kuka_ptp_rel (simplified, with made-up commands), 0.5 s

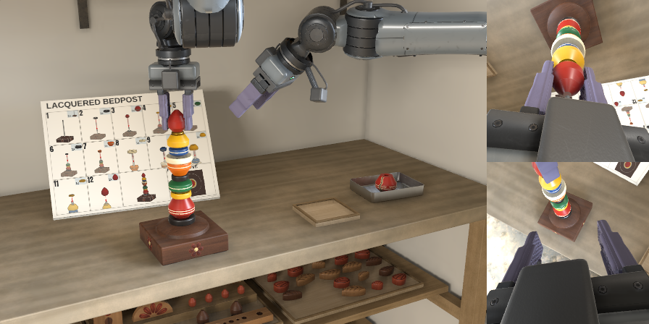R joints -3 14 -37 106 -8 -49 14, 440 11 321, 57 42 -71, 59 -81 -1, 72. L joints 25 -9 -17 64 42 -90 125, 544 121 274, 0 0 -100, 53 85 0, 36. Torso joints 744. Base. Camera -583 509 566, 86 -41 -30, -43 -90 -2

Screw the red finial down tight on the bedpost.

L: PTP_REL {A1 -2.20, A2 2.44, A3 2.27, A4 4.01, A5 -26.02, A6 -1.44, A7 -34.89}
L: GRIP(0.0)
